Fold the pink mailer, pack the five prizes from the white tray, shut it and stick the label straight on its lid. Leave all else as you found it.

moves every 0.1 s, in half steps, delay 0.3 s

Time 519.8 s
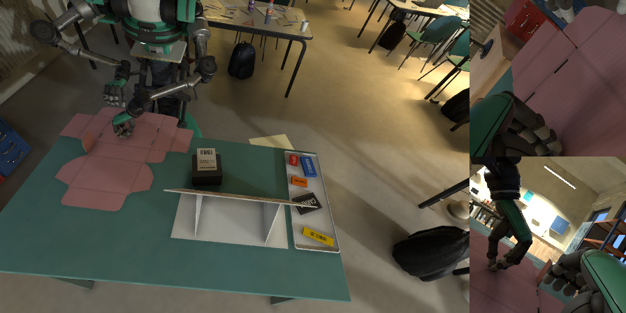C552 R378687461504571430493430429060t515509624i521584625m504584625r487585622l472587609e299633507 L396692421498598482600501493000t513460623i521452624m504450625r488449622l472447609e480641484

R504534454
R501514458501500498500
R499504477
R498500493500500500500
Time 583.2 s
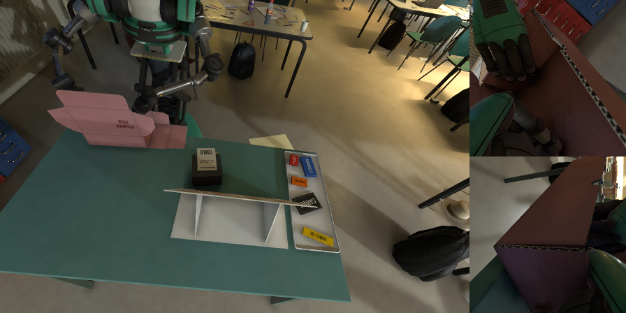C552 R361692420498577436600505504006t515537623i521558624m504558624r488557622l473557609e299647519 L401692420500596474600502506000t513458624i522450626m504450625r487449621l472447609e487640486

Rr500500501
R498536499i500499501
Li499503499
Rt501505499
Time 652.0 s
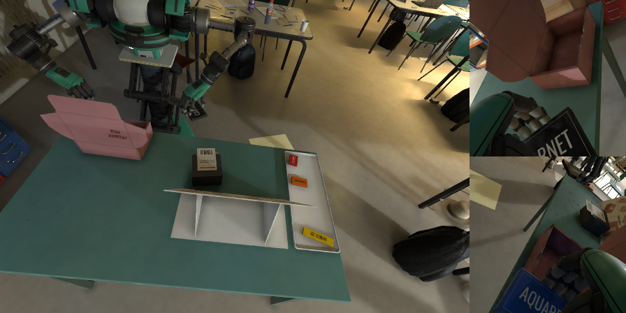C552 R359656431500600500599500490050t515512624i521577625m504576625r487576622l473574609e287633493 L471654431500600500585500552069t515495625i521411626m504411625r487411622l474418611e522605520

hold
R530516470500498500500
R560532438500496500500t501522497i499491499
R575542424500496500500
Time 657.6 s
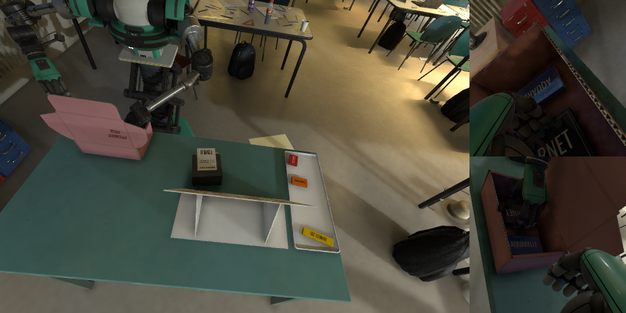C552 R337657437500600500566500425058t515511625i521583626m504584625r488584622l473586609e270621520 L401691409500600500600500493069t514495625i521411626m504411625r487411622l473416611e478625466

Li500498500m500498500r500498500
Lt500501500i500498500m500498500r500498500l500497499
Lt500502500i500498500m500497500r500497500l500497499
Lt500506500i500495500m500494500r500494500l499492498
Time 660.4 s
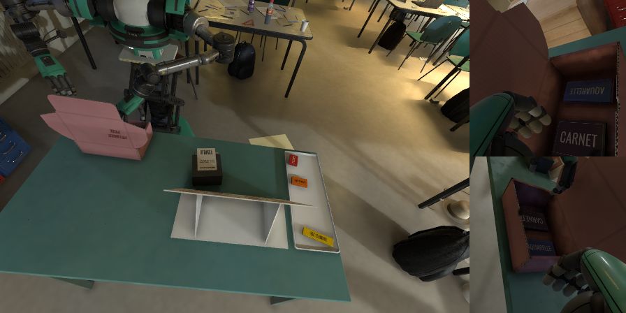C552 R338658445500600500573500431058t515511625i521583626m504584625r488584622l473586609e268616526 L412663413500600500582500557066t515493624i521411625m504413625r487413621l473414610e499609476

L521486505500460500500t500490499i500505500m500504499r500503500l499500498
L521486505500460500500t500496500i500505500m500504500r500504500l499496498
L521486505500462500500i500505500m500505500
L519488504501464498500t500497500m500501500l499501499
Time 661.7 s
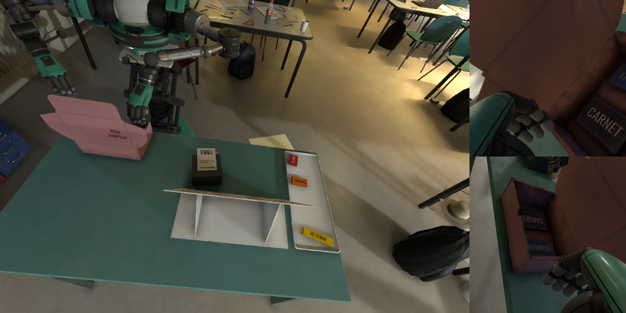C552 R338658445500600500573500431058t515511625i521583626m504584625r488584622l473586609e268616526 L421657415500600500537500593048t515485624i521421625m504422625r487421621l473419609e504605481

B507528500
R503498500 B509534499
B510539499
B510544500
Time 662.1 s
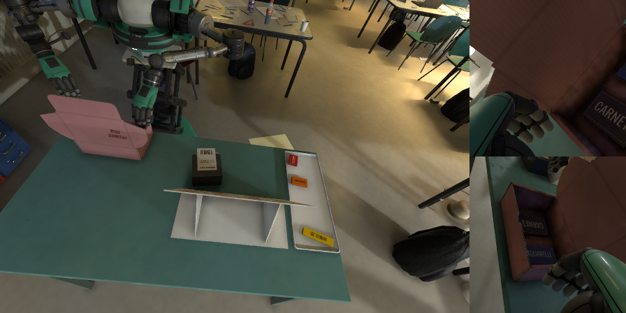C552 R344658443500600500573500431058t515511625i521583626m504584625r488584622l473586609e274616524 L427657413501600500537500593048t515485624i521421625m504422625r487421621l473419609e510605479

B511549500
B513553499
B514557499
B515561500
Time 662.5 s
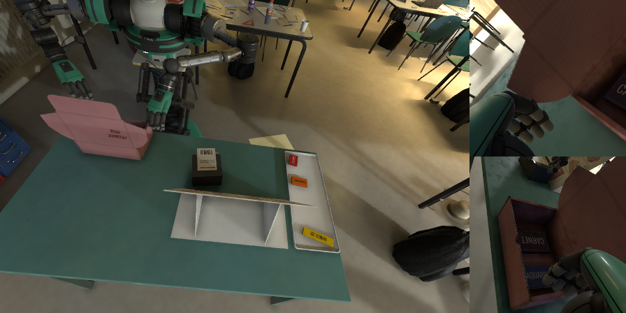C552 R360658438500600500572500431058t515511625i521583626m504584625r488584622l473586609e290616519 L442657408501600500537500593048t515485624i521421625m504422625r487421621l473419609e526605474

B516565500
B516567499
B516570499
B517572499
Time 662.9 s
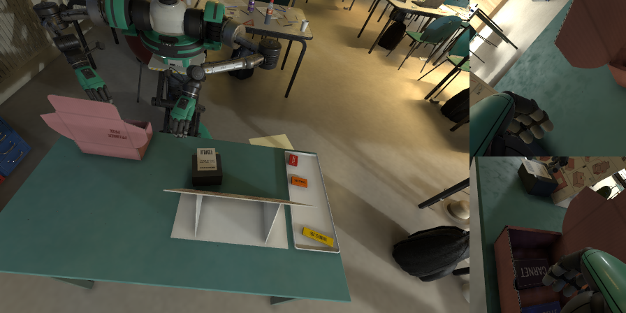C552 R383658431500600500572500431058t515511625i521583626m504584625r488584622l473586609e313616513 L465657401500600500538500593048t515485624i521421625m504422625r487421621l473419609e549605466

B518573499
B518574499
B518575500
B518575500
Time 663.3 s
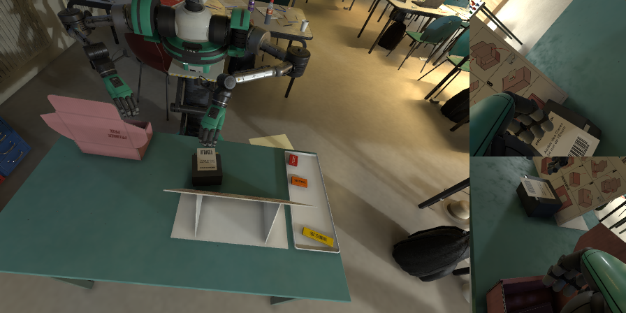C552 R411657423500600500572500431058t515511625i521583626m504584625r488584622l473586609e341616504 L493657392500600500538500593048t515485624i521421625m504422625r487421621l473419609e577605457

B518574499
B518574499
B518573499
B517571500
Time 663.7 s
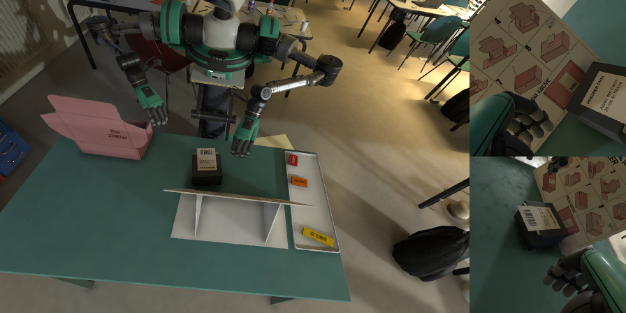C552 R442657413500600500572500431058t515511625i521583626m504584625r488584622l473586609e372616495 L524657382500600500538500593048t515485624i521421625m504422625r487421621l473419609e608605448

B516568500
B516565499
B515562499
B514559500
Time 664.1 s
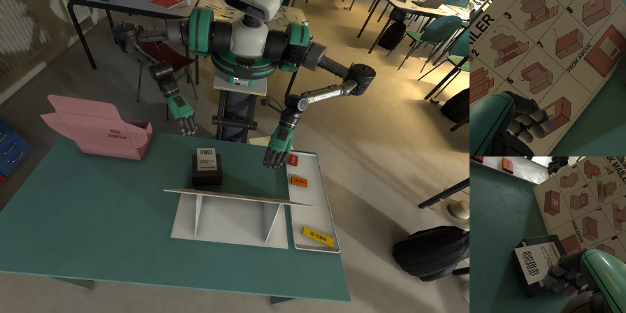C552 R471657403500600500572500430058t515511625i521583626m504584625r488584622l473586609e401616485 L554657373500600500538500592048t515485624i521421625m504422625r487421621l473419609e637605438

B513555500
B513550499
B511545499
B510541500
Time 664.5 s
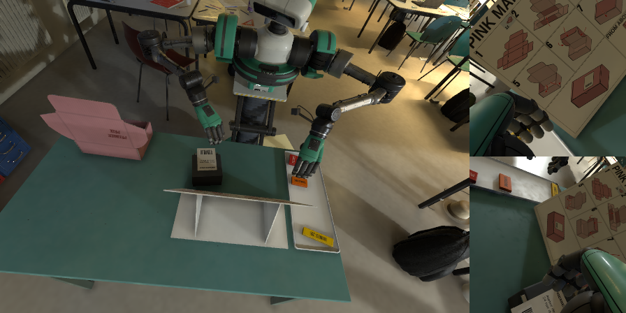C552 R497657395500600500572500430058t515511625i521583626m504584625r488584622l473586609e427616477 L579657365500600500538500592048t515485624i521421625m504422625r487421621l473419609e663605430

B508536500
B507530500
B506525500
B505519500
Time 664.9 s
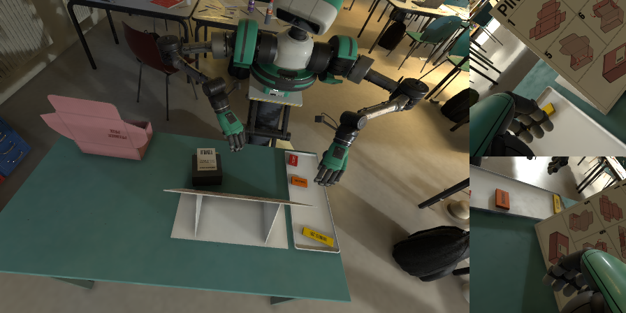C552 R516657389500600500572500430058t515511625i521583626m504584625r488584622l473586609e446616471 L598657358500600500538500592048t515485624i521421625m504422625r487421621l473419609e682605423

B503513499
B502507500
hold
hold
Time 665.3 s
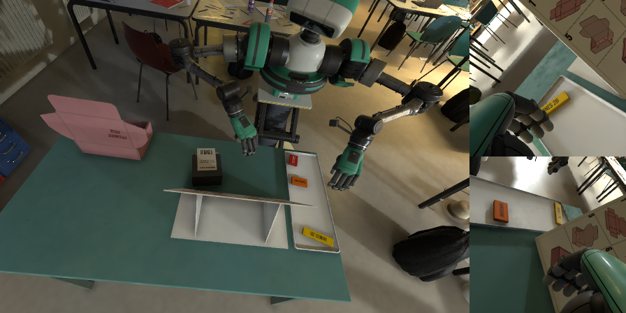C552 R527657386500600500572500430058t515511625i521583626m504584625r488584622l473586609e457616468 L609657355500600500538500592048t515485624i521421625m504422625r487421621l473419609e693605420

hold
hold
hold
L490510463
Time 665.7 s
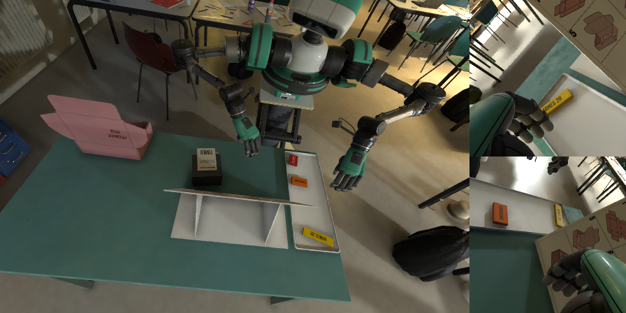C552 R528657385500600500572500430058t515511625i521583626m504584625r488584622l473586609e459616467 L610657355500600500538500592048t515485624i521421625m504422625r487421621l473419609e694605419

L475520425
L467526406
L467526406
L470524409e434508455
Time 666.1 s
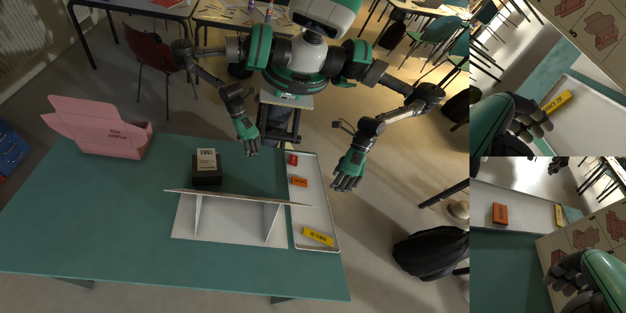C552 R528657386500600500572500430058t515511625i521583626m504584625r488584622l473586609e459616467 L610658352500600500538500592048t515485624i521421625m504422625r487421621l473419609e693605418

L470524409e429508458
L472528413e428514463
L476538421497498500500e429522468
L484550434
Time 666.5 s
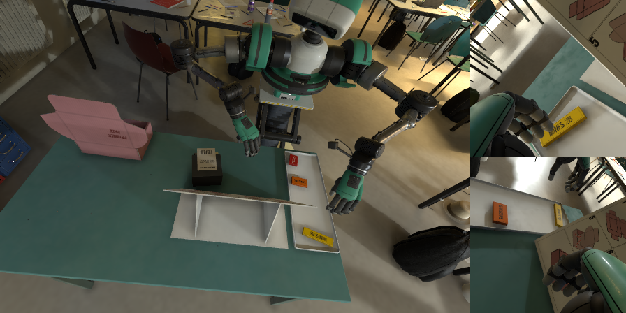C552 R528658385500600500572500430058t515511625i521583626m504584625r488584622l473586609e459616467 L603663333500600501539499592048t515485624i521421625m504422625r487421621l473419609e680608407

L492554450
L497540473
hold
hold
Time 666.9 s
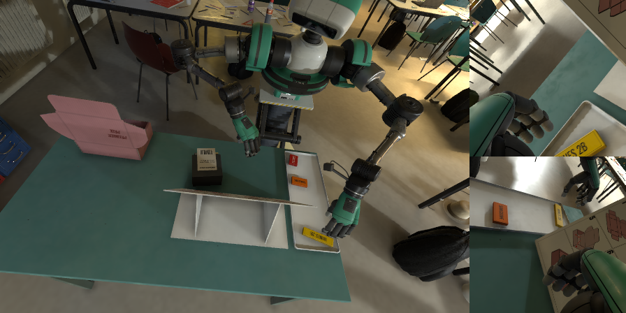C552 R528657385500600500572500430058t515511625i521583626m504584625r488584622l473586609e459616467 L598671316500600501538499592048t515485624i521421625m504422625r487421621l473419609e665612400

hold
L502530501
L502560501
L502570501
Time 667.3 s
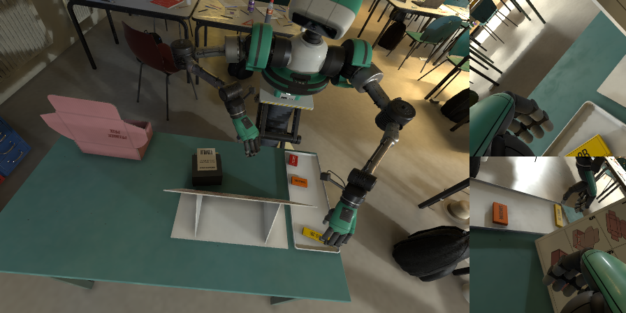C552 R528657385500600500572500430058t515511625i521583626m504584625r488584622l473586609e459616467 L597676313500600500538500593048t515485624i521421625m504422625r487421621l473419609e661615399

L502556501
L502542501
L500528500
L499516502
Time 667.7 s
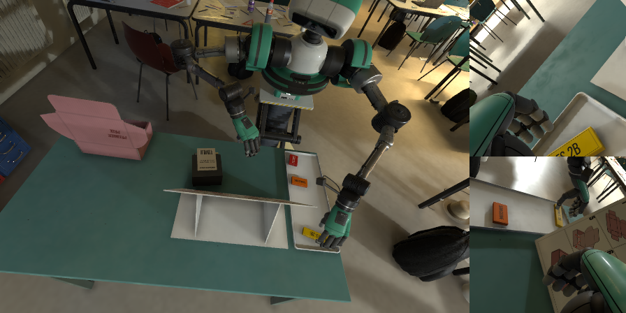C552 R528658385500600500572500430058t515511625i521583626m504584625r488584622l473586609e459616467 L598686313500600500538500593048t515485624i521421625m504422625r487421621l473419609e660619400

Le498496499
hold
hold
hold
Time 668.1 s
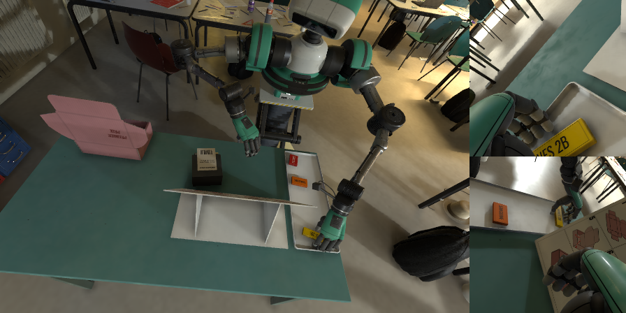C552 R528657385500600500572500430058t515511625i521583626m504584625r488584622l473586609e459616467 L598692313500600500538500593048t515485624i521422625m504422625r487421621l473419609e658623400

Lt500495500i500505500m500505500r500505500l500506500
Lt500489500i500511500m500511500r500511500l500511500
Lt500488500i500512500m500512500r500512500l500512500
Lt500489500i500512500m500512500r500512500l500512500
Lt500490500i500510500m500505500l500505500
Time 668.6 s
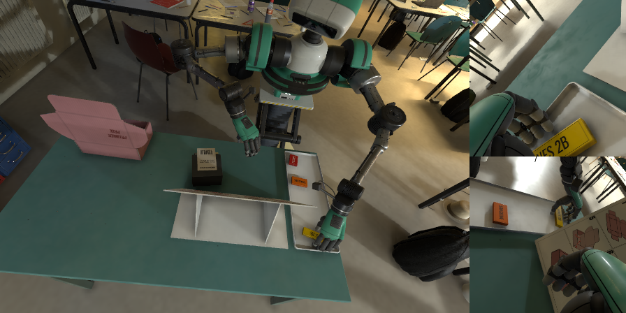C552 R528657385500600500572500430058t515511625i521583626m504584625r488584622l473586609e459616467 L598692313500600500538500593047t515484624i521422625m504423625r487422621l473420609e658622400

Lt500500499i501500500m500500499r500505500l500504500
Lt501492498i500502499m500501499r500501500
Lt501484495i500506497m500503498r500502499
Lt502479494i499509497m500505498r500503499
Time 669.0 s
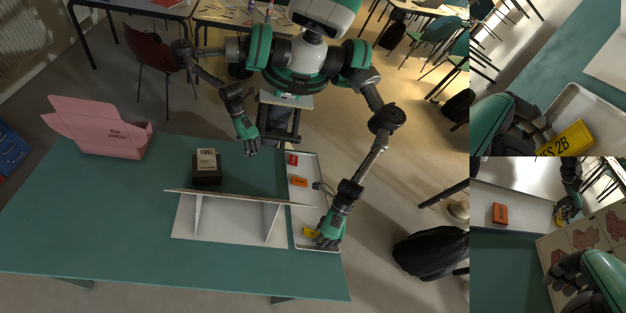C552 R528657386500600500572500430058t515511625i521583626m504584625r488584622l473586609e459616467 L598692313500600500538500593026t515476625i521434626m504434626r487435622l473434609e658622400

hold
L502496501i500511497m501506498l500502500
L503484500t500481495r501503499
L501454498
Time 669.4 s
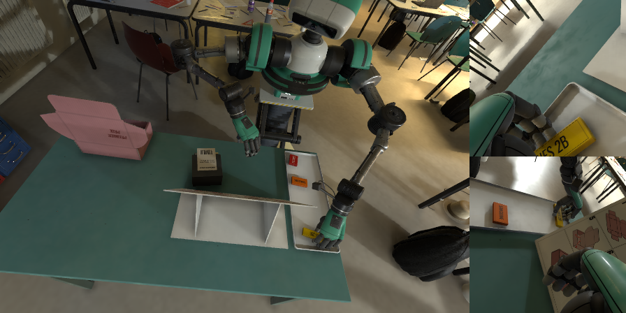C552 R528657386500600500572500430058t515511625i521583626m504584625r488584622l473586609e459616467 L598692313500600500538500593025t516474624i521434625m504434625r487436622l473436609e658622400

L498416499
L500414500
L500452503
hold
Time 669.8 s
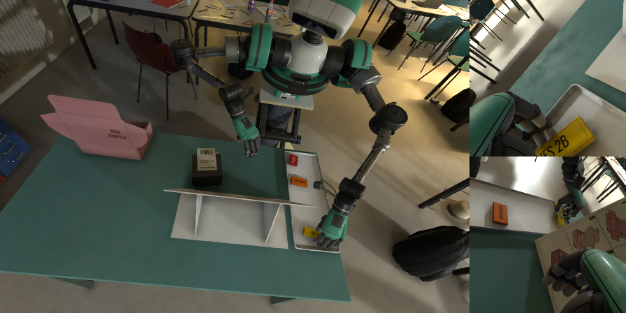C552 R528658385500600500572500430058t515511625i521583626m504584625r488584622l473586609e459616467 L598689313500600500538500593025t516474624i521434625m504435625r488436622l473438609e659620400

hold
hold
hold
R535506496500516500500 L501466533e531476508
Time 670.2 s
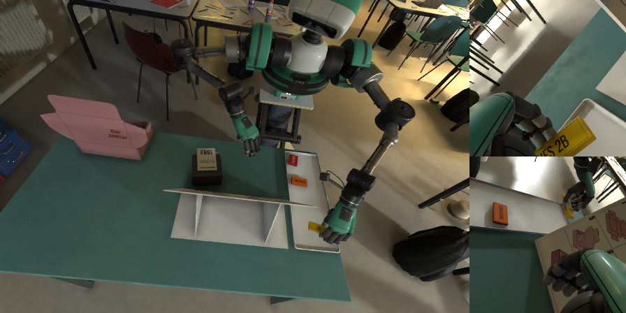C552 R528657386500600500572500430058t515511625i521583626m504584625r488584622l473586609e459616467 L598677313500600500538500593025t516474624i521434625m505435625r488436622l473438609e662616400

R571512490500532500500 L507436565500502500500e565460520
R593512488500538500500 L525430578500506500500e582462530
R594512487498540499500 L546448576502512501500e585476540
R592512486498540499500 L570464571503518500500t498481495m500505499e592484554
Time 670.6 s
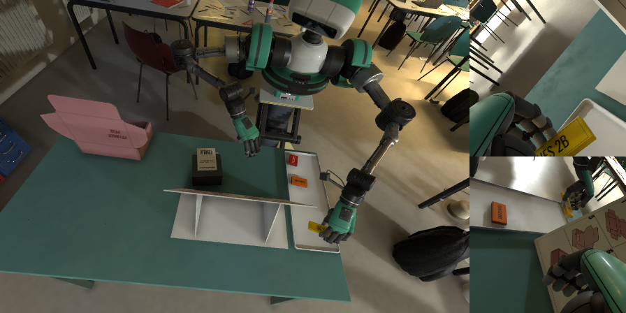C552 R530658385500600500569500428058t515511625i521583626m504584625r488584622l473586609e459618466 L598676315500600500538500593025t516474624i521434625m505435625r488436622l473438609e664614400

R591512484498540499500 L584474568503524500500e592488564
R591514487500540500500 L594484568503528500500e591494576
R591514487499540502500 L595486567502528501500e583496580
R591512487499540502500 L595482567502528501500
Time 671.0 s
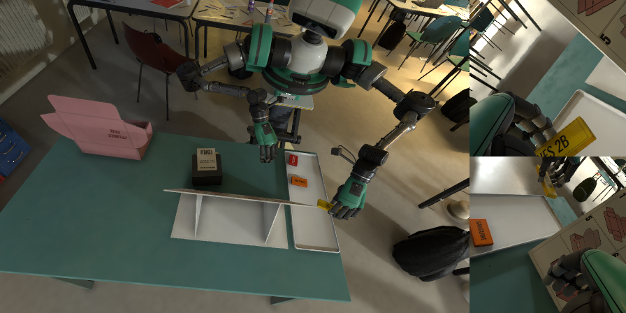C552 R549661382500600500546500411058t515511625i521583626m504584625r488584622l473586609e469633450 L607664330500600499545501589025t516474624i521434625m505435625r488436622l473438609e682608409

R591514487500540500500 L594484568503528500500
R591514487500538500500 L595482567503528500500
R588516488500538500500 L595484567503528500500
R582520486500536500500 L595484567502528501500
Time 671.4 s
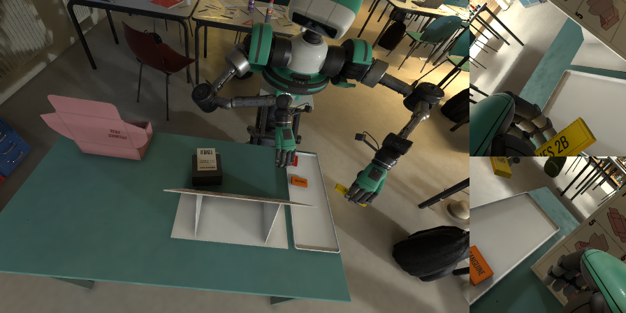C552 R568664379500600500519500402058t515511625i521583626m504584625r488584622l473586609e487644433 L626660344500600499561501579025t515475624i521435625m504435625r488436622l473438609e699607425

R572526483500532500500 L595484567502528501500
R547544473499522502500 L595484567503528500500
R524556468e524506498 L588484562503526500500
R506542478498504499500 L557488541503518500500
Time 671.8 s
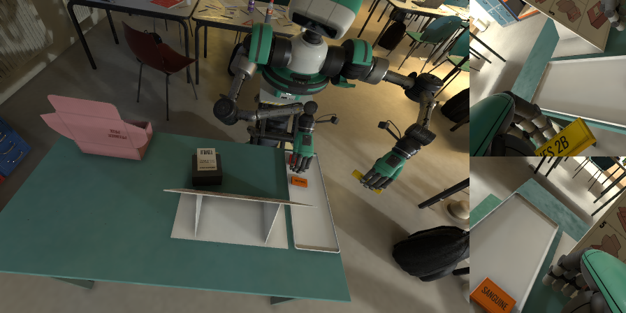C552 R586668376500600501492501400058t515511625i521583626m504584625r488584622l473586609e510649422 L645657358500600499576501566025t515475624i521435625m504435625r488436622l473438609e709606443

hold
R497502498
hold
R500506500500498500500
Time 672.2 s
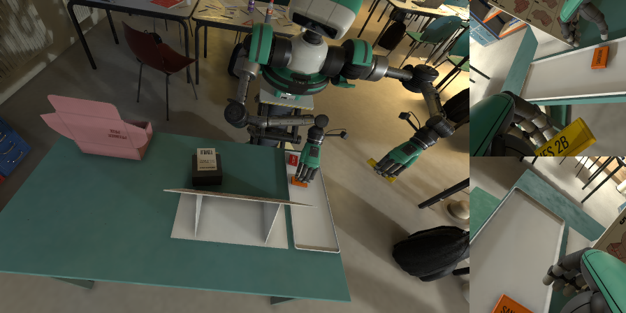C552 R593677371499600500481500402058t515511625i521583626m504584625r488584622l473586609e519650421 L662654370500600500586501552025t515475624i521435625m504435625r488436622l473438609e713605458

R508532503
R512560504500498500500
R510568503500498500500
R506560502 Lt501480495m500506498
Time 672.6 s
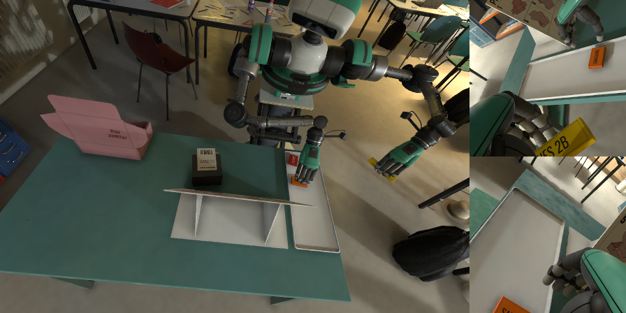C552 R593678370500600500481500402058t515511625i521583626m504584625r488584622l473586609e518651421 L662654370500600500586500551025t515475624i521435625m504435625r488436622l473438609e713605458

R502546501
R500534500
R500516500
Rt500503500i500498500m500497500r500497500l500498500
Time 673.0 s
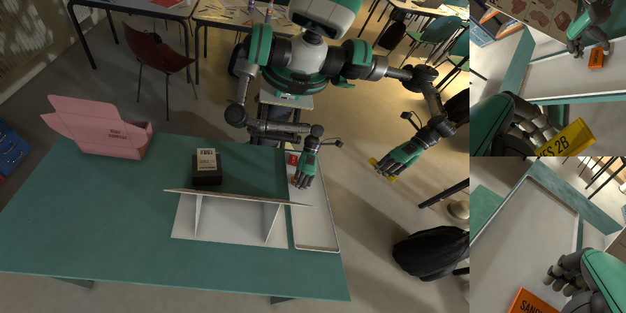C552 R595690371499600500482500402058t515511625i521583626m504584625r488584622l473586609e519655424 L662654370500600500586500551025t515475624i521435625m504435625r488436622l473438609e713605458

Rt501508500i500492500m500492500r500492500l500492500
Rt501512500i500489500m500488500r500488500l500489500
Ri500488500m500488500r500488500l500490500
Rt501511500i500487500m500488500r500489500l500489500
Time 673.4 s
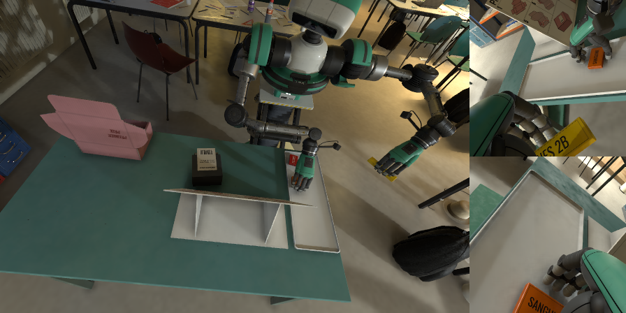C552 R595693371500600500482500402058t514510624i521583626m504584625r488583622l473585609e519656425 L662654370500600500586500551025t515474624i521434625m504435625r488436622l473438609e713605458

Rt501511500i500493500m500495500r500495500l500496500
Rt500501500i500492500m500499500r500496500l500495500
R497512500t501508498i500496498m500499499r500499500l500496500
Rt501516497i500493498m500496499r500498499
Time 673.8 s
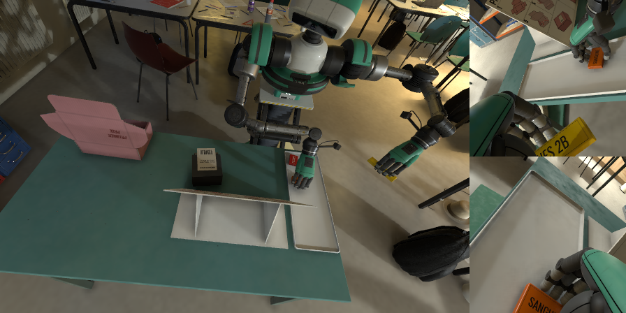C552 R595693371500600500483500402039t515516625i521572626m504569625r488569622l473572610e519656425 L662654370500600500586500551025t515474624i521434625m504435625r488436622l473438609e713605458

Rt502524495i500491497m500495498r500497499
R497508500t502522496
R498500499t502523495i499490497m500494498r500498500l500498500e496492495
R498482499
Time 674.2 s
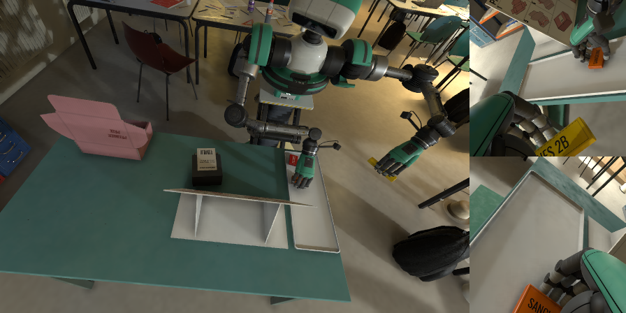C552 R595693371500600500483500402037t515516624i521568625m504568625r488567622l473566610e519656425 L662654370500600500586500551025t515474624i521434625m504435625r488436622l473438609e713605458

R498440499t501522495r500497499
R499410502
R499430502
hold
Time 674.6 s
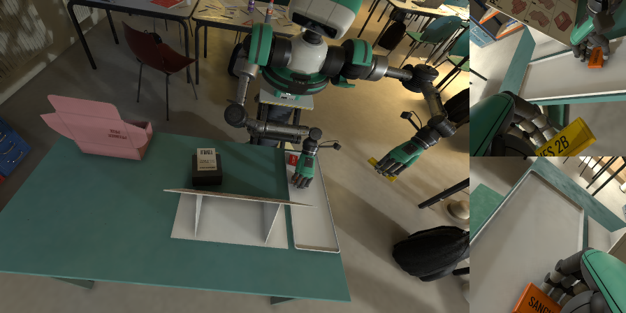C552 R595692371500600500482500402035t516518624i521569625m503568625r487567622l473564610e519654424 L662654370500600500586500551025t515474624i521434625m504435625r488436622l473438609e713605458

R500496500
Rt499521495i500488497m501493498 L500500500
hold
hold
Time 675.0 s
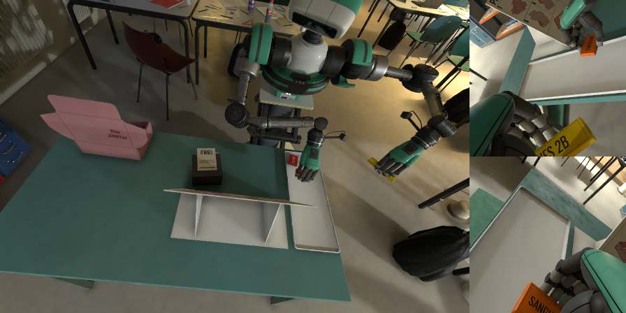C552 R595680371500600500482500402035t516518624i520569625m503568625r487566621l473564610e520652422 L662654370500600500586500551025t515474624i521434625m504435625r488436622l473438609e713605458

R471484499500484500500
R442468498500466500500 Lt499480494i499510498
R427460499500460500500e401474514
R426462500500460500500
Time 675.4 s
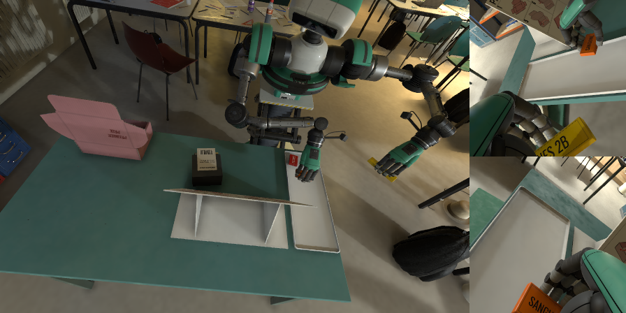C552 R595680371500600500482500402035t515518624i521568625m504568625r487567622l473564610e520651422 L662654370500600500586500551025t515474624i521434625m504435625r488436622l473438609e713605458

R428462500500460500500
R431462499500460500500
R430462498500460500500
R427462499500460500500
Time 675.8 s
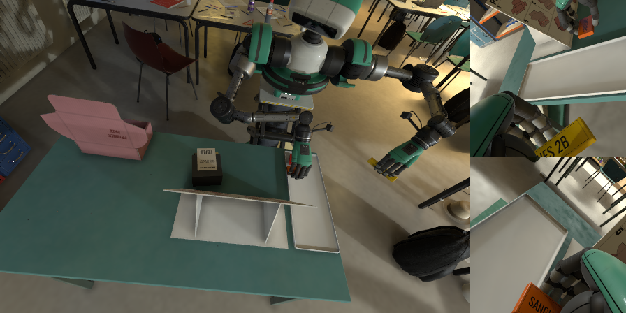C552 R581673371500600500508500400035t515518624i521568625m504568625r487567622l473564610e502647424 L662654370500600500586500551025t515474624i521434626m504435625r488436622l473438609e713605458

R427462499502460501500
R428462500502460501500
R430462498500462500500t498521496i500489498r501497499
R435466497500464500500
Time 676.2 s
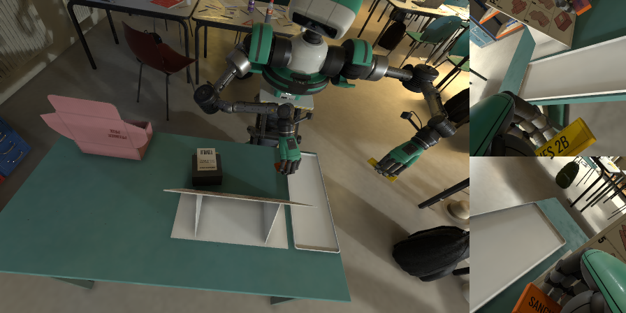C552 R567665371500600499536500407035t515518624i521568625m504568625r487567622l473564610e485641432 L662654370500600500586500551025t515474624i521434626m504435625r488436622l473438609e713605458

R458478499500476500500
hold
hold
R500500500
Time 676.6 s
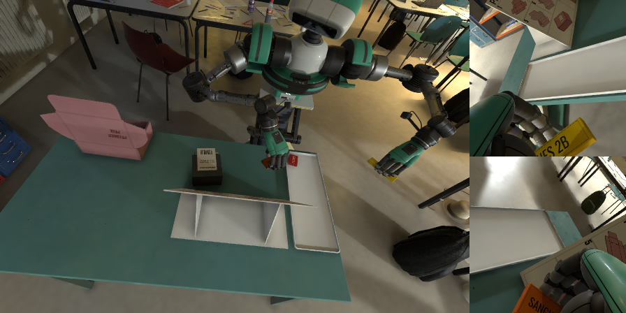C552 R552657370500600500561500420035t514518624i521568626m504568625r488567622l473564610e474633440 L662654370500600500586500551025t515474624i521434626m504435625r488436622l473438609e713605458

Rt501522495
B500498500
B499495500
B497490500
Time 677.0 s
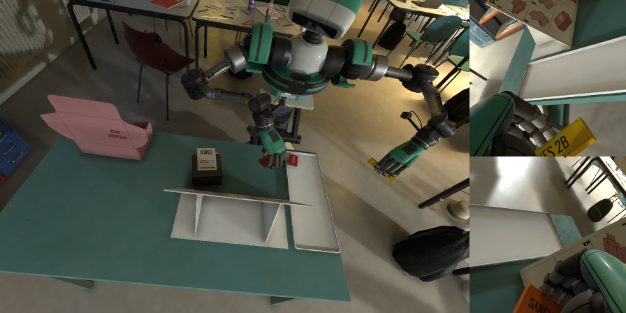C552 R550656370500600500564500423035t513518624i521568626m504568625r488567622l473564610e473632441 L662654370500600500586500551025t515474624i521434626m504435625r488436622l473438609e713605458

B496486500
B495482500
B495479500
B494474500
